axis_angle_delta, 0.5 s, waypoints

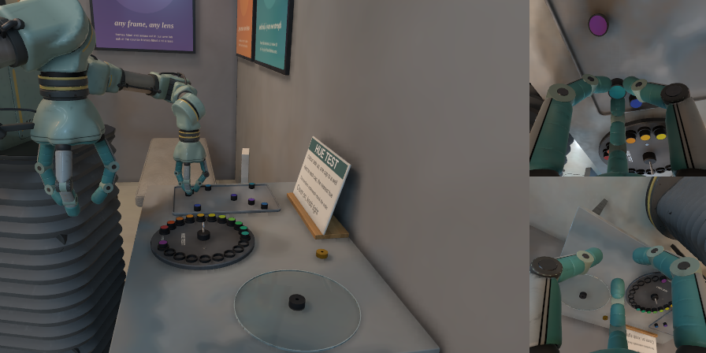R 360 -320 254, 0 0 -100, -30 95 0, 39, tips 0 -28 147, 24 14 147, -24 14 147. L 369 258 53, 0 0 -100, 83 56 0, 16, tips 0 15 146, 14 -9 145, -14 -8 146. Base. Camera 676 -838 491, -7 94 -33, 99 9 5

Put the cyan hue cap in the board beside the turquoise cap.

right position: 0.1 -0.1 -0.1; rotation: 0.03 -0.07 -1.00 0.4; gripper: 4.0; index: 0.0 0.0 0.0; middle: 0.0 0.0 0.0
left position: 9.0 -10.2 1.0; rotation: 0.21 0.49 0.85 0.4; gripper: 0.1; thumb: 0.0 -0.9 -0.5; index: -1.1 0.7 -0.6; middle: 1.2 0.7 -0.7
base: 0.0 0.0 0.0
